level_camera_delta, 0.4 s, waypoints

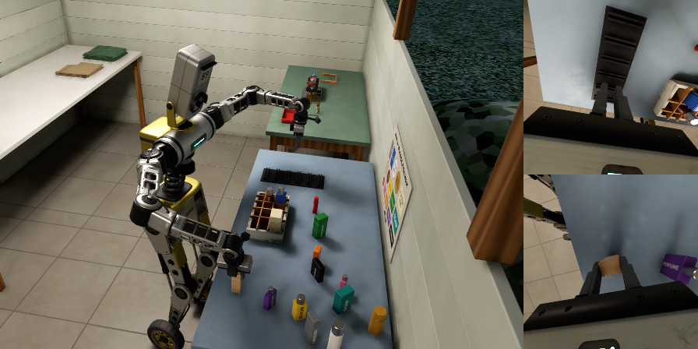R -36 1103 1057, 7 94 33, 98 0 -20, 33. L 223 993 1820, 0 100 0, -16 0 -99, 13. Base. Camera 1189, 2 54 84, 100 -5 0

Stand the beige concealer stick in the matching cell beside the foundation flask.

R505475520500500500487 L499500500500500500500 B500500500
